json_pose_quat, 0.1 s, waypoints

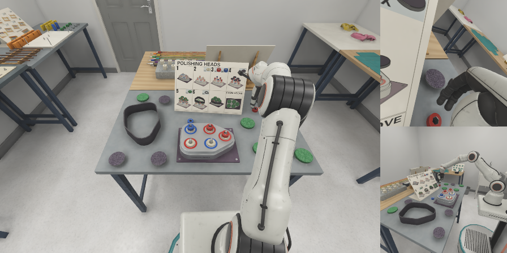R 780 -277 59, -1 1 -100, 59 -81 -2, 46, tips 21 33 177, 34 100 178, 9 100 178, -14 57 94, -31 55 84. Base. Camera 21 153 713, 66 -2 -75, -3 -100 0
{"arm": {"position": [0.780, -0.277, 0.059], "rotation": [0.007, -0.951, -0.310, 0.004], "gripper": 0.046, "thumb": [0.021, 0.033, 0.177], "index": [0.034, 0.100, 0.178], "middle": [0.009, 0.100, 0.178], "ring": [-0.014, 0.057, 0.094], "little": [-0.031, 0.055, 0.084]}, "base": [0.000, 0.000, 0.000]}

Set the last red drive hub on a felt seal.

{"arm": {"position": [0.784, -0.281, 0.055], "rotation": [0.002, -0.951, -0.310, 0.000], "thumb": [0.021, 0.034, 0.177], "ring": [-0.014, 0.057, 0.093], "little": [-0.030, 0.055, 0.084]}}
